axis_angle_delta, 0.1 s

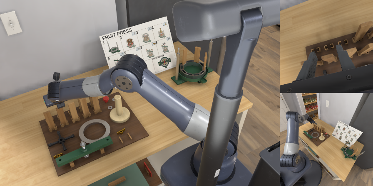R 644 413 175, 64 0 -77, -1 -100 -1, 43. Base. Camera -331 473 1041, 66 -32 -68, -47 -88 -4

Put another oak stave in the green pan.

position: 0.0 0.4 -0.2; rotation: -0.99 0.15 -0.03 0.3
base: 0.8 3.7 0.3
